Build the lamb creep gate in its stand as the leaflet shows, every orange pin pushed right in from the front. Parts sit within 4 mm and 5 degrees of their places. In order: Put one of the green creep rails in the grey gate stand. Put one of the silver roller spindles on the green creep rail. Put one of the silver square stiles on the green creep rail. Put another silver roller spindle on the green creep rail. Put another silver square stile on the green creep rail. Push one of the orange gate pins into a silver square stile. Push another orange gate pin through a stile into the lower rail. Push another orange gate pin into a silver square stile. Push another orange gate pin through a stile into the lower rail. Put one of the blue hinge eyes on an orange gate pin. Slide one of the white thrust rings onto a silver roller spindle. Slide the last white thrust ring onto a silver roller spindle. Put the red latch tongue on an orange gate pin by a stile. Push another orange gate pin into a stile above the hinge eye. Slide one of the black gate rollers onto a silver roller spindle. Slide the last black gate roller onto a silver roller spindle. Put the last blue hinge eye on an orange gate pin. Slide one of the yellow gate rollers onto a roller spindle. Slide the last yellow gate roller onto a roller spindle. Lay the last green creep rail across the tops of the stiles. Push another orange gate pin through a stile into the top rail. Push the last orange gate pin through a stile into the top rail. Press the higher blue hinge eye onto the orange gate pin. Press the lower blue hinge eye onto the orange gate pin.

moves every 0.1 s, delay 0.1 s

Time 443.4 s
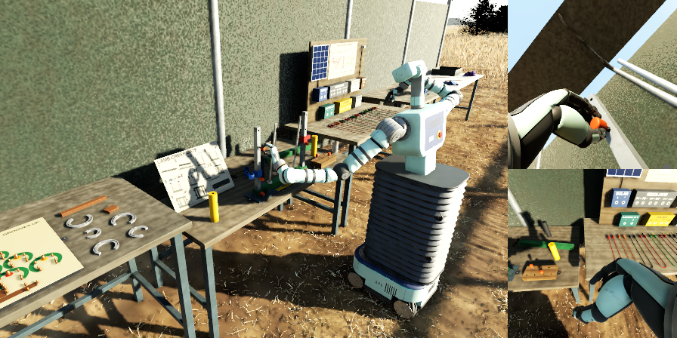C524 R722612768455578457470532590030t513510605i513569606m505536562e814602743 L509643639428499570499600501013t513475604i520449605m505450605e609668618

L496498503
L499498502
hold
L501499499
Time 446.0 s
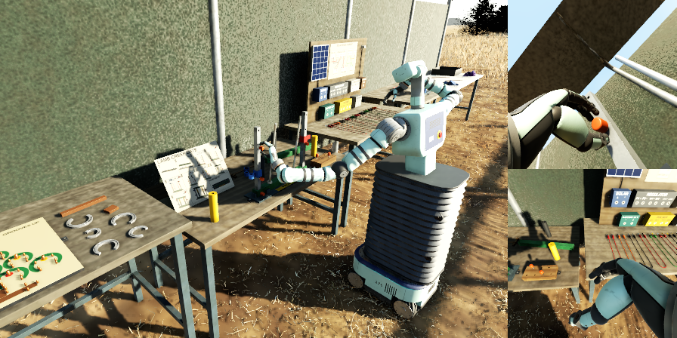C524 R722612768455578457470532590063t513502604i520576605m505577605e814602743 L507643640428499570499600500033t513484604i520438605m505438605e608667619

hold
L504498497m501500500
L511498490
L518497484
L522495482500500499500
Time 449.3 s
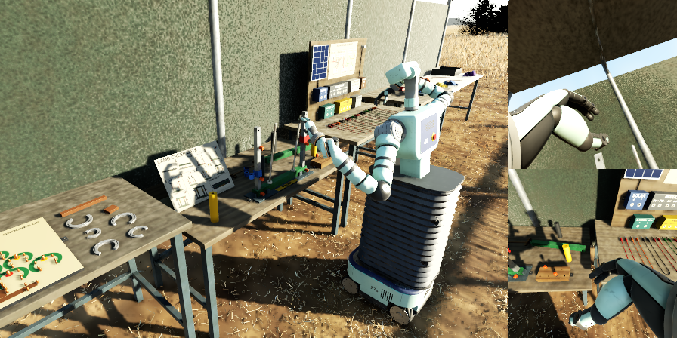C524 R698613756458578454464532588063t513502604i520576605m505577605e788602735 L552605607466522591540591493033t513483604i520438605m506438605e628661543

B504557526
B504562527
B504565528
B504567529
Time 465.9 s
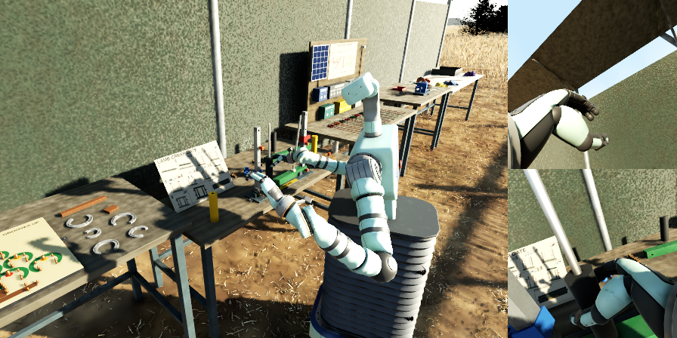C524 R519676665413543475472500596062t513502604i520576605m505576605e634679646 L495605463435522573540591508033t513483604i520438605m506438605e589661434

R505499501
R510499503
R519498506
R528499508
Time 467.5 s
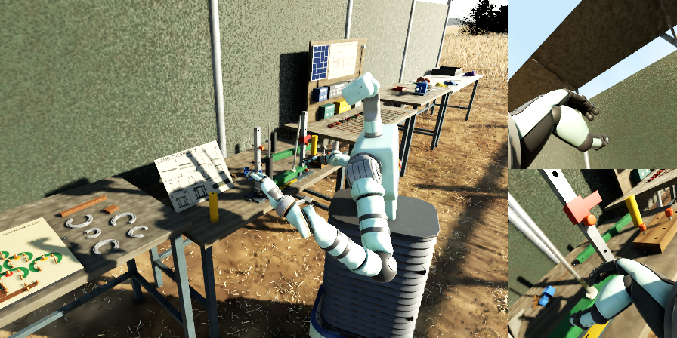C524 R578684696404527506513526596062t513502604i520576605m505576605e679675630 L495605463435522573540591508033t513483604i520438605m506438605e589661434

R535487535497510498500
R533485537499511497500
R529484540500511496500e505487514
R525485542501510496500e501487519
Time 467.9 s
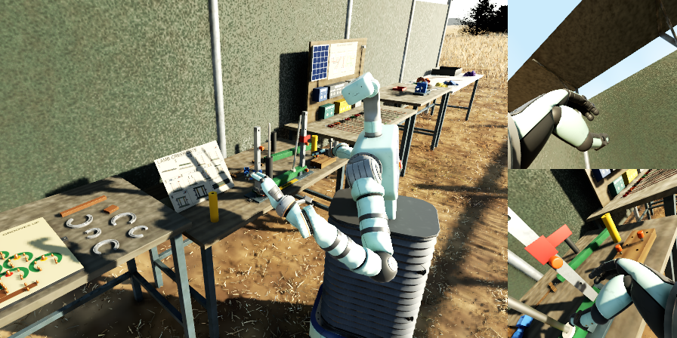C524 R593678713407531520529528592062t513502604i520576605m505576605e683668636 L495605463435522573540591508033t513483604i520438605m506438605e589661434

R517488537501509496500e496492517
R510491528502507497500
R505494516502504498500
R501497505
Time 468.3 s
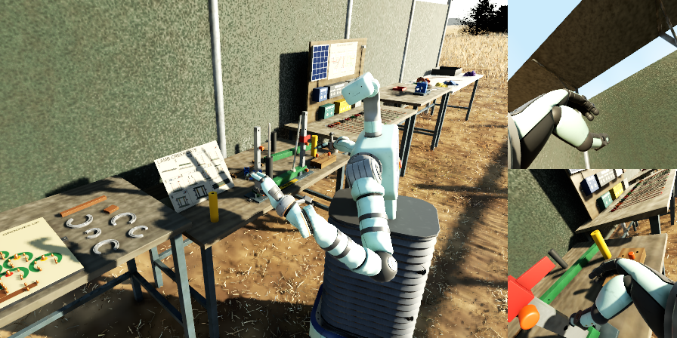C524 R599675725411535529539524589062t513502604i520576605m505576605e682665641 L495605463435522573540591508033t513483604i520438605m506438605e589661434

hold
hold
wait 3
R500499499
hold
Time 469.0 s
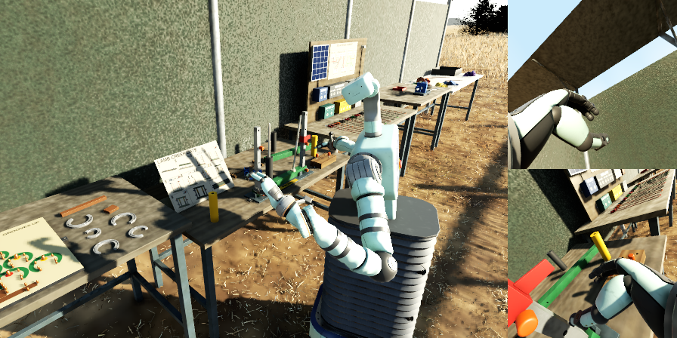C524 R599675726411535530539524589062t513502604i520576605m505576605e681666641 L495605463435522573540591508033t513483604i520438605m506438605e589661434

hold
hold
B502496502
B505487505
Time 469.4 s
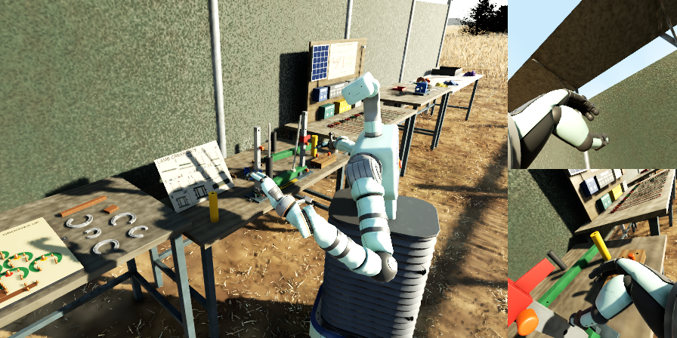C524 R598674725411535530539524589062t513502604i520576605m505576605e681666642 L495605463435522573540591509033t513483604i520438605m506438605e589661434

B510475509
B514465512
B518457515
B521450518
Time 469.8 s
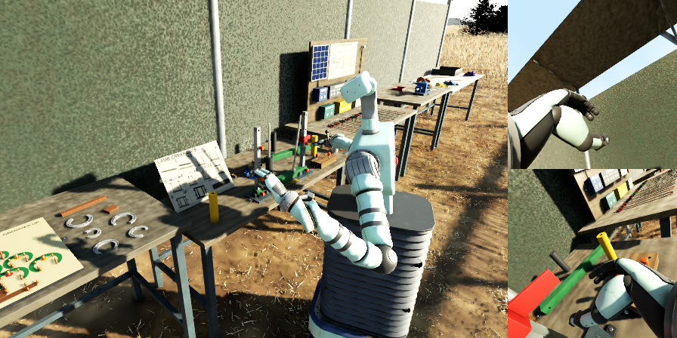C524 R592675740410535526536524590062t513502604i520576605m505576605e678666660 L499605474433522571540591510033t513483604i520438605m506438605e594661448

B523445520
B524442521
B525442521
B524444520
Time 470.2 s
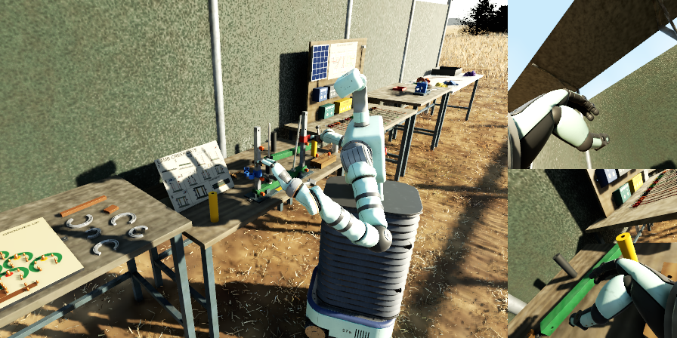C524 R580675765409535521530524592062t513502604i520576605m505576605e671666690 L504605494428522566539591512033t513483604i520438605m506438605e600661474

R500499500 B522448519
B519454517
B516462514
B512470510
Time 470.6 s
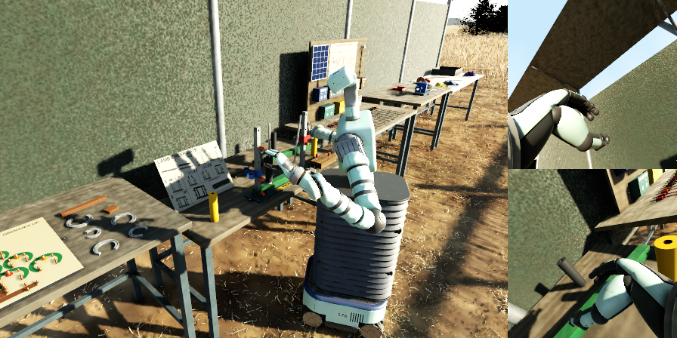C524 R569676786408535516525524594062t513502604i520576605m505576605e664666715 L507605511425522562538591514033t513483604i520438605m506438605e604661495

B508481507
B503492503
hold
hold
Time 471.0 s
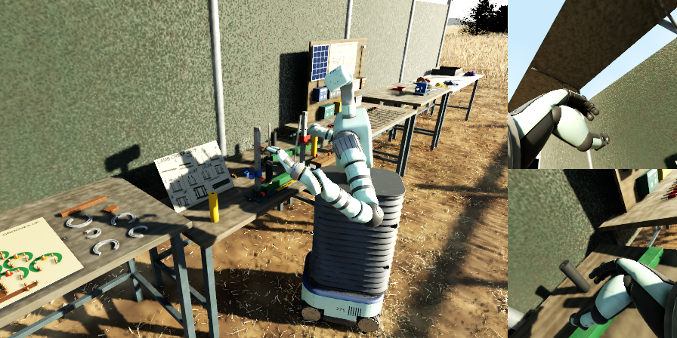C524 R566675790407535515524524594062t513502604i520576605m505576605e662666721 L508605514424522561538591515033t513483604i520438605m506438605e605662501

hold
hold
hold
hold
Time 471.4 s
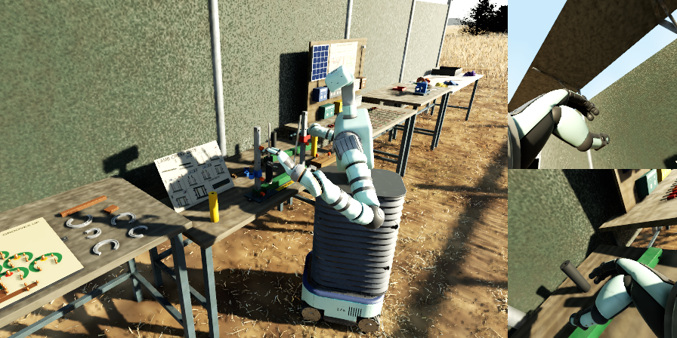C524 R566675790407535515524524594062t513502604i520576605m505576605e662666721 L508605514424522561538591515033t513483604i520438605m506438605e605661500

hold
hold
R497497509501502498500
R493497520502504496500
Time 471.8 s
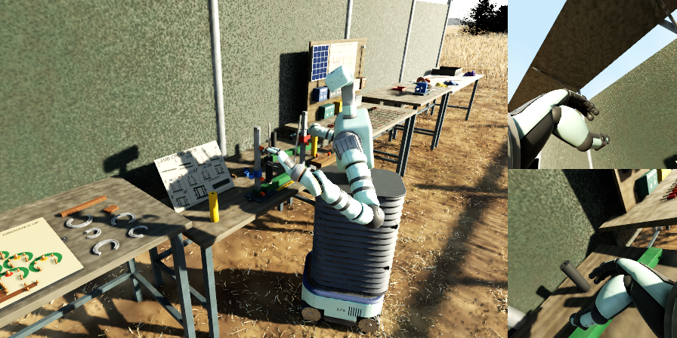C524 R566675791408536516525523594062t513502604i520576605m505577605e660666722 L508605514424522561538591515033t513483604i520438605m506438605e605661500

R489497531505506495500
R486498539507507494500
R483502540507508494500
R479507537508507495500e458503512
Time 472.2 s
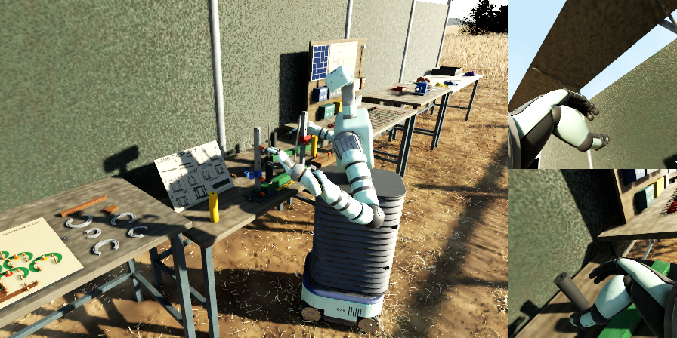C524 R560675808414542528536513592062t513502604i520576605m505577605e647667728 L508605514424522561538591515033t513483604i520438605m506438605e605661500

R476515532508506496500e456504508
R475518527507505497500e455505504
R479516519505504498500e462504501
R485512511504503499500e473502499
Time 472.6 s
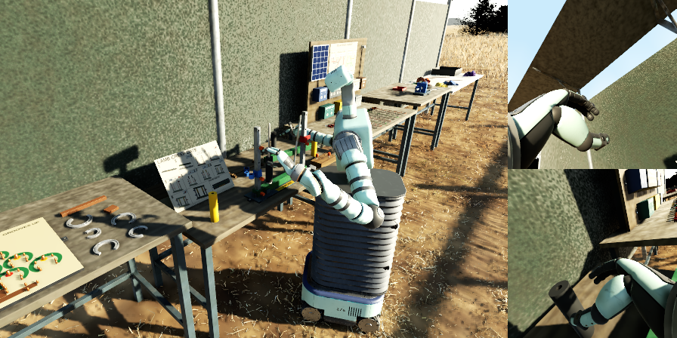C524 R550683820418543538543502590062t513502604i520576605m505577605e629668731 L507605514424522561538591515033t513483604i520438605m506438605e605661500

R493506504e485501499
R499500501e495501499
hold
hold
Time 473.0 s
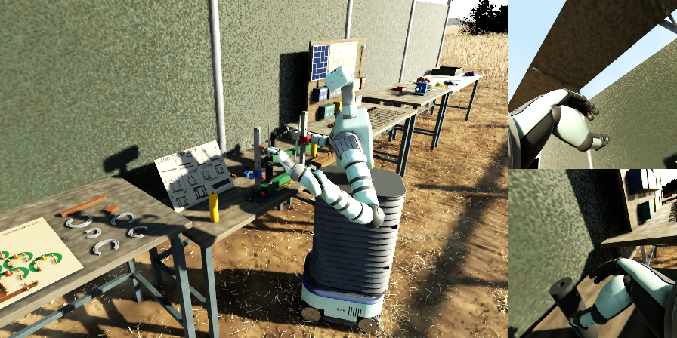C524 R548685822419542540544500590062t513502604i520576605m505577605e625668731 L508605514424522561538591515033t513483604i520438605m506438605e605661500

R490504504
R481510509
R479511510
R481509509
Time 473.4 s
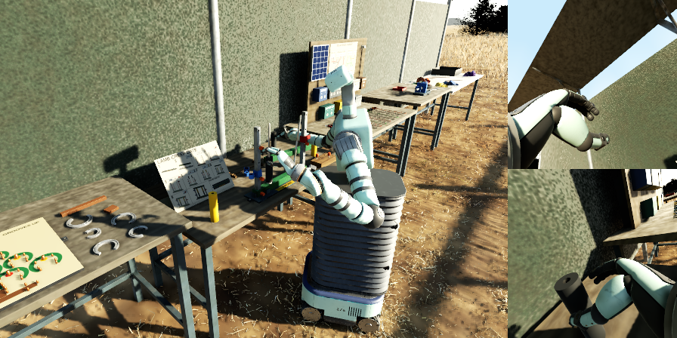C524 R541689825419542540544500590062t513502604i520576605m505577605e616666732 L508605514424522561538591515033t513483604i520438605m506438605e605661500

R487505506
R492502503
R496500501
hold
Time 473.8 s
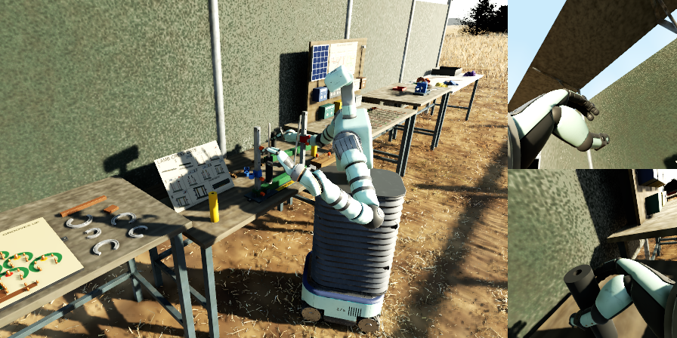C524 R536691827419542540544500590062t513502604i520576605m505577605e609664733 L508605514424522561538591515033t513483604i520438605m506438605e605661500

hold
hold
hold
R502498500
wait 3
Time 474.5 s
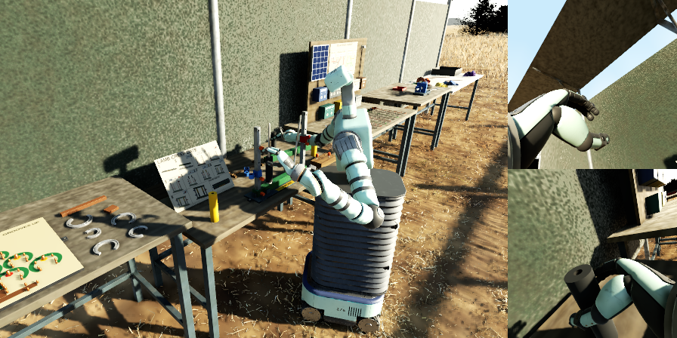C524 R537691827419542540544500590062t513502604i520576605m505577605e609664733 L508605514424522561538591515033t513483604i520438605m506438605e605661500

Rt500506500i500495500m500495500
hold
Ri500495500m500495500
Rt500505500i500495500m500495500
Rt500505500i500495500m500495500
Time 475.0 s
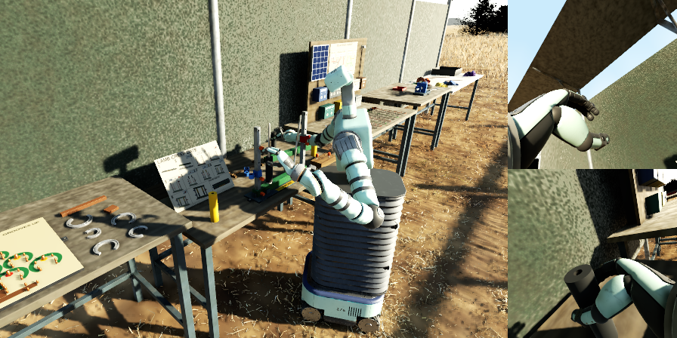C524 R537691827419542540544500590050t513508604i520570605m505571605e609664733 L508605514424522561538591515033t513483604i520438605m506438605e605661500

Rt500505500i500495500m500495500
Rt500505500i500495500m500495500
Rt500504500i500495500m500495500
Rt500504500i500495500m500495500
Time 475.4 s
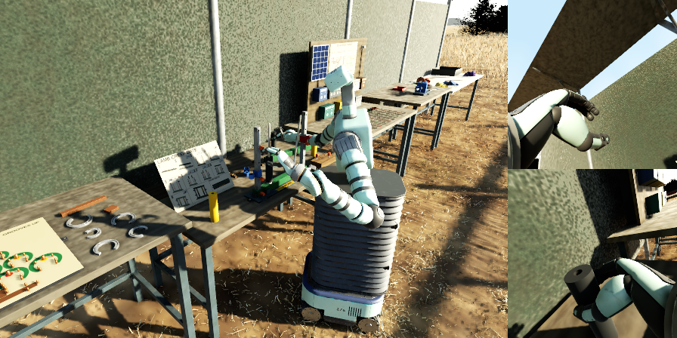C524 R537691827419542540544500590039t513513604i520564605m505565606e609664733 L508605514424522561538591515033t513483604i520438605m506438605e605661500

Rt500499500i500498500m500500499
Rt500505500m500498499
Rt501512498i499496499m500495498
Rt501517497i499494499m500493498
Rt501515497m500493498
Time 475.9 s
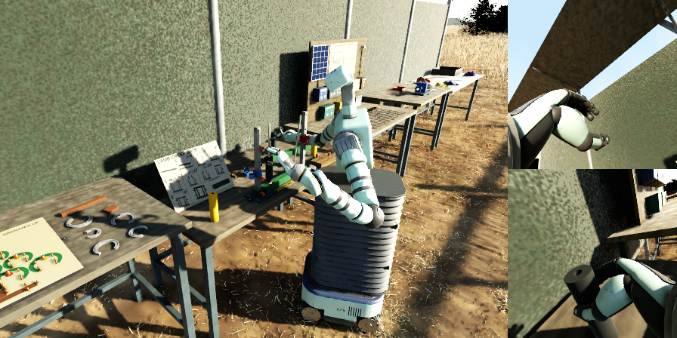C524 R537691827419542540544500590036t513514604i520563605m505564605e609664733 L508605514424522561538591515033t513483604i520438605m506438605e605661500

Rt501515497i499492498m500491498
hold
R501497500
R501495499i500493499
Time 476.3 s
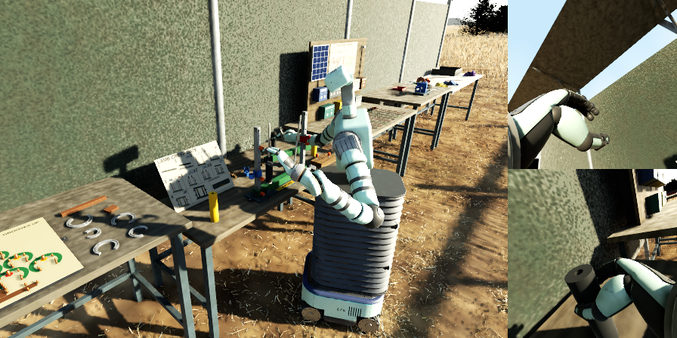C524 R537691827419542540544500590035t513515604i520562605m506563605e609664733 L508605514424522561538591515033t513483604i520438605m506438605e605661500

R501490499
R501482500
R501475499
R501470499e509493508
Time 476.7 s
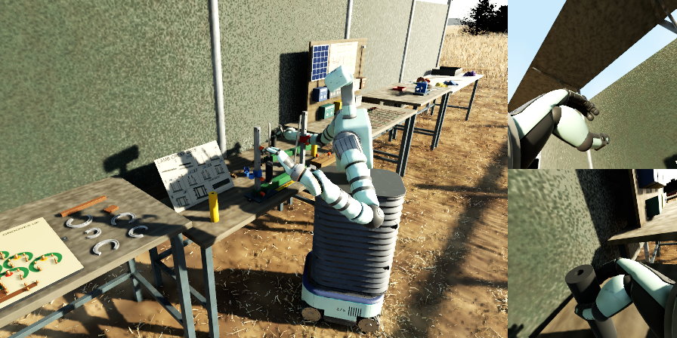C524 R537684827419542540544500590035t513515604i520562605m506563605e611664734 L508605514424522561538591515033t513483604i520438605m506438605e605661500

R501474500e507493507
R501487499
R501496499
hold
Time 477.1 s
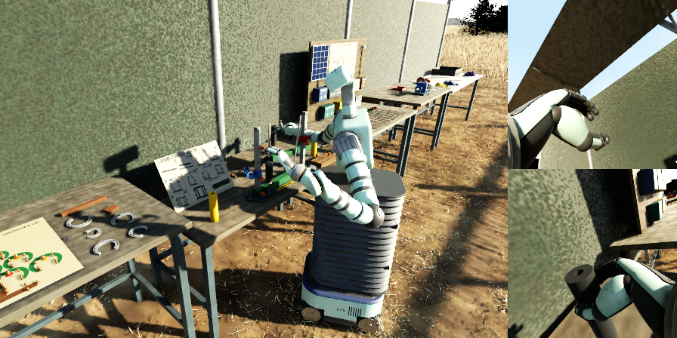C524 R537678827419542540544500590035t513515604i520562605m506563605e613662735 L508605514424522561538591515033t513483604i520438605m506438605e605661500

hold
R502486497500499501500
R503473494500499502500
R504460491500499502500
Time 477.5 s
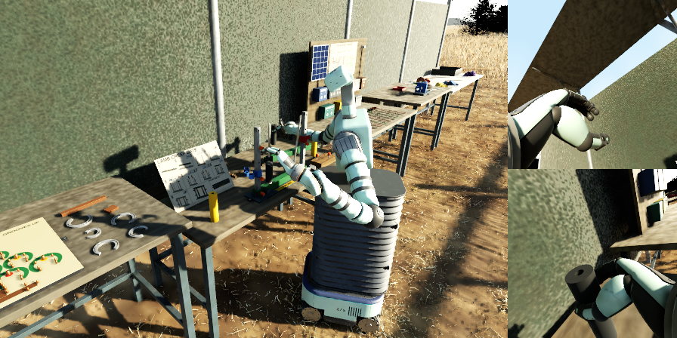C524 R537673826418541539543500590035t512515604i520562605m506563605e615662736 L508605514424522561538591515033t513483604i520438605m506438605e605661500

R504449490500498502500
R505445490500498502500e511488510
R505444490500498502500e509485511
R506444490e505485511
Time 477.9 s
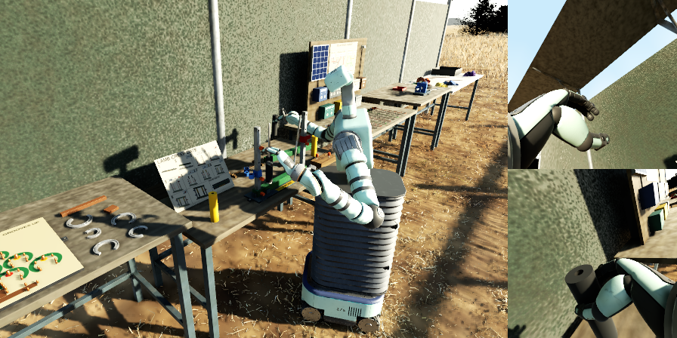C524 R539650822416539537541502591035t512515604i520562605m506563605e620657740 L508605514424522561538591515033t513483604i520438605m506438605e605661500

R507444491500498501500e503484510
R508445491e501482510
R509445490500498500500e500479511
R510445490500498500500e499478511
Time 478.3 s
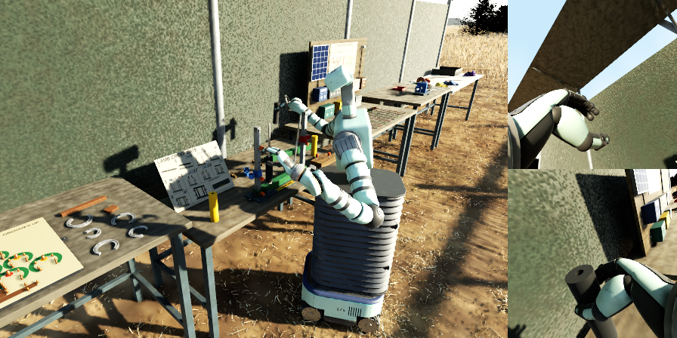C524 R542626818415539535538502592035t512515604i520562605m506563605e621649744 L508605514424522561538591515033t513483604i520438605m506438605e605661500

R512445490500498500500e498477510
R514446489500498500500e498475510
R514448488500498500500e499475509
R513458489500499499500t503515497m499492498
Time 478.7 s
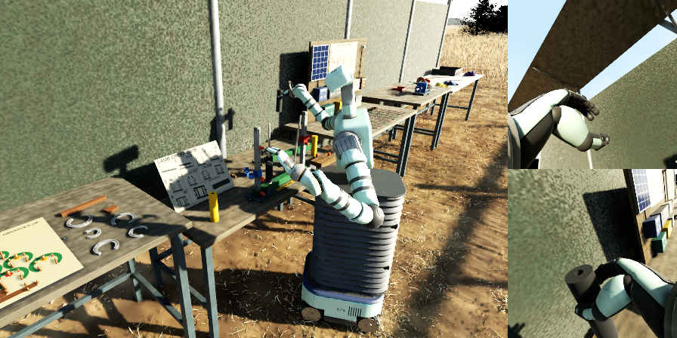C524 R547603813414539532536502593035t512515604i520562605m506563605e621639749 L508605514424522561538591515033t513483604i520438605m506438605e605662500

R511470492500499499500
R507483496
hold
hold
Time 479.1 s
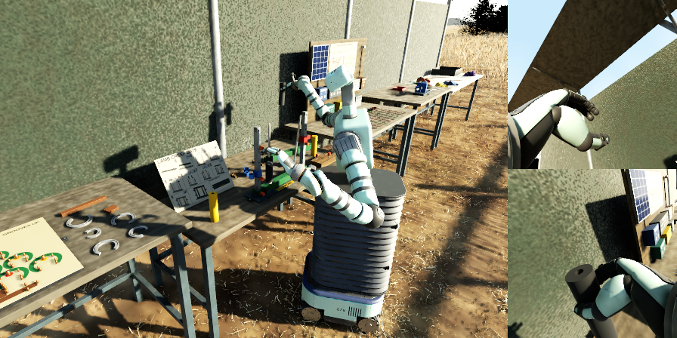C524 R550595811414540531535502594035t514515604i520562605m505563605e621634750 L508605514424522561538591515033t513483604i520438605m506438605e605661500

hold
hold
R501498498 B499505499
B498515498
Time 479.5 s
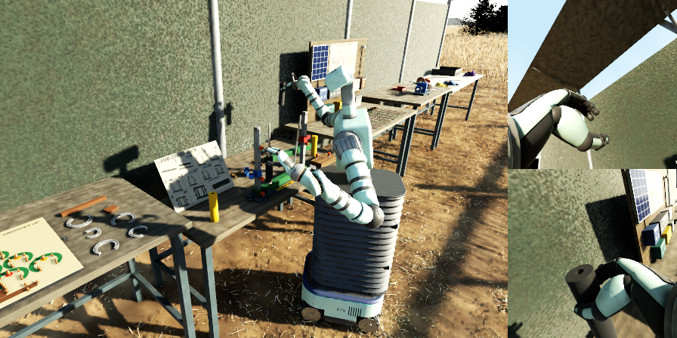C524 R550596811414540531535502594035t514515604i520562605m505563605e621635749 L508605514424522561538591515033t513483604i520438605m506438605e605661500

B496526496
B494535494
B493544492
B492551491
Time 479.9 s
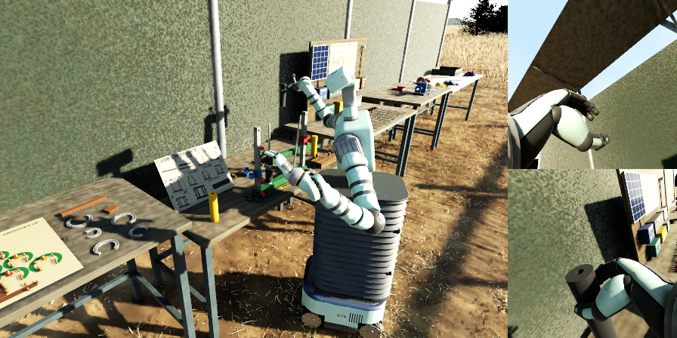C524 R551596796414540533537502593035t514515604i520562605m505563605e621635734 L504605501425522563538591514033t513483604i520438605m506438605e601662485

B491557491
Rt500515498i499492499 B490561490
B490563490
B490564489
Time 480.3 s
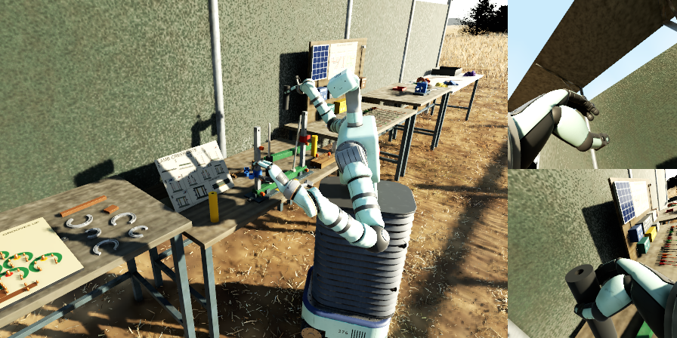C524 R554596772415540535539502592035t513515605i520562605m505563605e622635707 L498605478427522565539591513033t513483604i520438605m506438605e594661459

B490564489
B490561490
B491557491
B492551492
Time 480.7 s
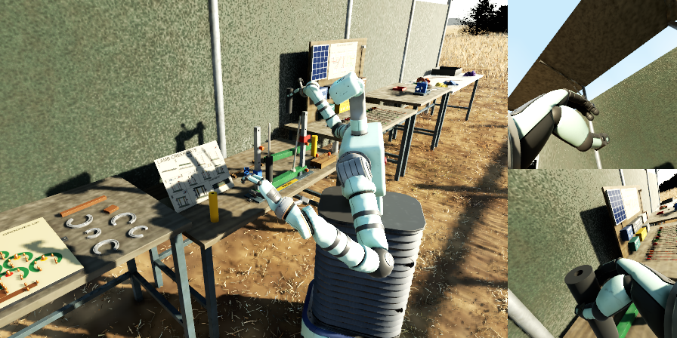C524 R556595745417540538542502591035t512515605i520562605m505563605e622635680 L490605453429522567539591512033t513483604i520438605m506438605e586661432

B493543493
Rt503515497 B494534494
B496524496
B498514498
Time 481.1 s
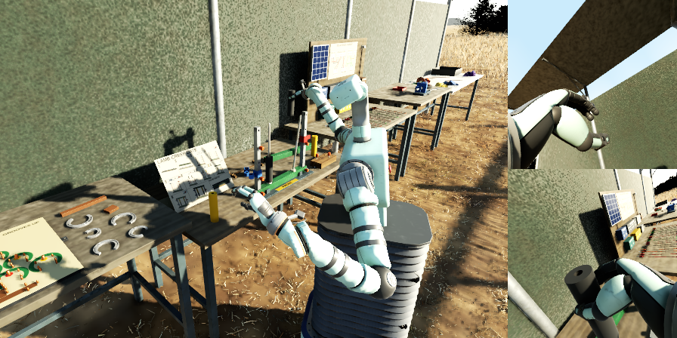C524 R556595730417540540544502590035t513515605i520562605m505563605e621635664 L485606440431522569540591511033t513483604i520438605m506438605e581661417

hold
hold
hold
hold
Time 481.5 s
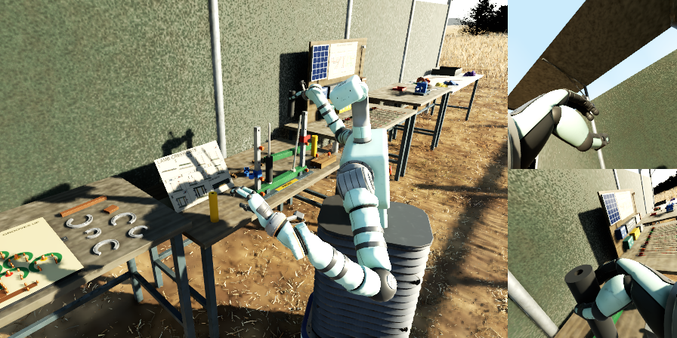C524 R556596731417540540544502590035t513515605i520562605m505563605e621635663 L485605440431522569539591511033t513483604i520438605m506438605e581661416

hold
hold
hold
hold
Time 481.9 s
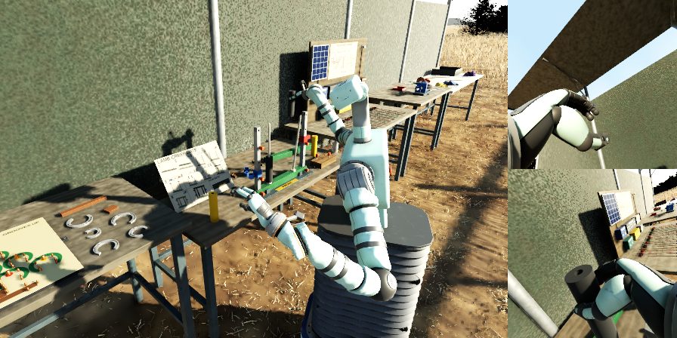C524 R556595730417540540544502590035t513515605i520562605m505563605e621635663 L485605439431522569539591511033t513483604i520438605m506438605e581661416

R504493492
R508486483
R516478477499500499500
R522473473499499498500
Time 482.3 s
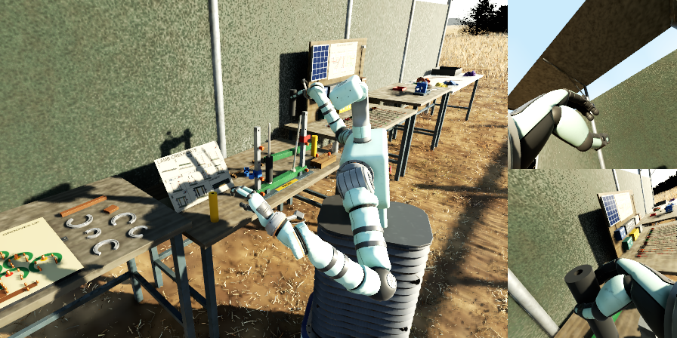C524 R560591724418541539544502590035t513515605i520562605m505563605e622633663 L485605440431522569539591511033t513483604i520438605m506438605e581661416

R528475472499498498500t500515497m500493499
R531482473500498497500
R526491477500498497500
R519497483500498498500
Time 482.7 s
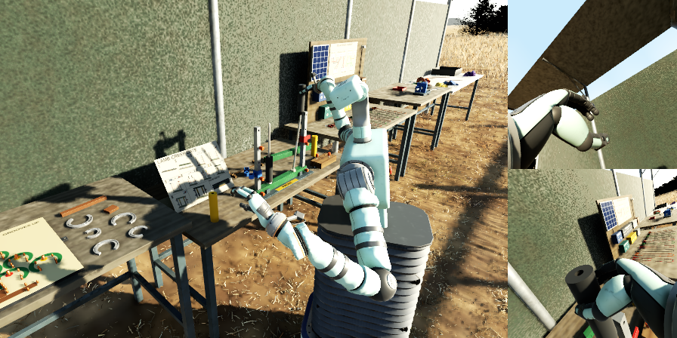C524 R571584713418544537542501591035t512515604i520562605m505564606e626632663 L485605440431522569539591511033t513483604i520438605m506438605e581661416

R510499491
R504499497
R501499499
hold
